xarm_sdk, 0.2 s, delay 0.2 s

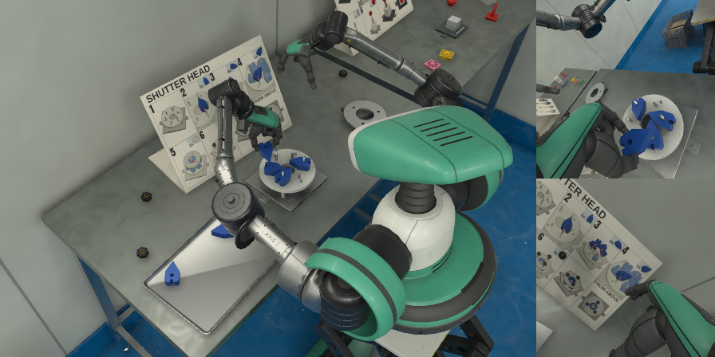R 579 -293 221, -1 0 -100, 100 0 -1, 96, tips 15 -12 123, 23 106 124, 6 106 125, -10 40 66, -21 39 60. L 522 -97 129, 0 2 -100, 53 85 1, 18, tips 15 -22 125, 15 -67 126, 6 -45 62, -10 -43 55, -22 -42 51. Base. Camera -148 669 1152, 43 -50 -75, -75 -66 0
right.set_servo_cartesian([578.6, -292.7, 220.9, -179.6, -0.1, 90.1])
right.set_gripper_position(850)
right.move_thumb(15.0, -12.3, 123.0)
right.move_index(23.2, 105.5, 124.3)
right.move_middle(6.1, 106.3, 125.3)
right.move_ring(-9.7, 40.3, 66.4)
right.move_little(-21.0, 38.9, 60.0)
left.set_servo_cartesian([522.2, -96.6, 129.2, 179.3, -0.5, 147.7])
left.set_gripper_position(164)
left.move_thumb(14.8, -22.4, 124.5)
left.move_index(15.2, -67.0, 125.5)
left.move_middle(6.2, -44.6, 62.4)
left.move_ring(-10.3, -43.4, 55.5)
left.move_little(-21.9, -41.6, 50.8)
base.move(0.0, 0.0, 0.0)

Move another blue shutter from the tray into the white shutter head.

right.set_servo_cartesian([578.5, -292.2, 220.8, -179.6, -0.1, 90.1])
right.move_thumb(14.9, -12.0, 123.1)
right.move_index(23.1, 105.6, 124.3)
right.move_middle(5.9, 106.3, 125.3)
right.move_ring(-9.8, 40.3, 66.2)
right.move_little(-20.9, 39.0, 60.1)
left.set_servo_cartesian([518.0, -133.1, 115.6, 179.4, 0.2, 151.6])
left.set_gripper_position(26)
left.move_thumb(15.9, -37.3, 121.4)
left.move_index(16.6, -52.4, 121.7)
left.move_middle(6.2, -44.6, 62.3)
left.move_ring(-10.4, -43.7, 55.2)
left.move_little(-21.5, -41.6, 50.9)
base.move(0.0, -0.1, 0.0)
